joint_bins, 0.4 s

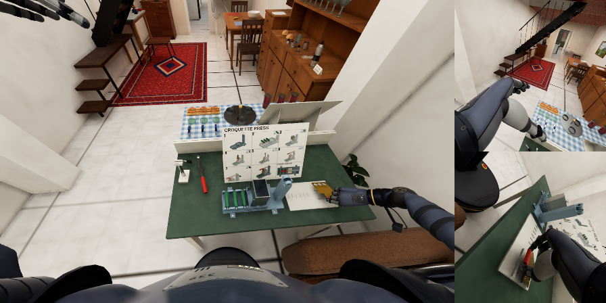R joints -11 67 -16 71 128 -59 -145, 381 -498 839, 45 3 -89, -7 100 0, 18, tips 15 24 124, 15 70 125, 6 44 64, -10 41 57, -22 41 51. L joints 92 60 -34 121 64 -103 102, 496 277 1471, 60 -47 -65, -70 -70 -13, 96, tips 15 12 123, 21 -106 124, 4 -106 125, -13 -107 122, -28 -104 102. Torso joints 821. Base. Head -1 52. Camera 126 -2 1526, 62 -1 -78, -2 -100 0

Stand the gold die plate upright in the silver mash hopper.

157 142 119 140 122 119 157 9 128 135 126 130 122 126 128 128 128 129 129 127 128 128 128 128 128 128 128 128 128 128 255 128 128 128 128 128 128 128 128 128 128 128 128 128 128 128 128 128 128 128 128 128
